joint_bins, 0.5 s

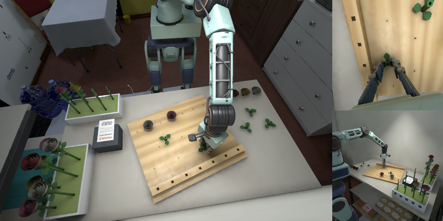R joints -23 76 -27 54 32 56 56, 671 133 833, 0 0 -100, -85 -52 0, 30. Torso joints 451. Base. Camera 904 -18 1524, -53 -3 -85, 2 100 -5

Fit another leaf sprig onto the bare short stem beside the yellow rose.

128 128 128 128 128 128 128 22 128 128 128 128
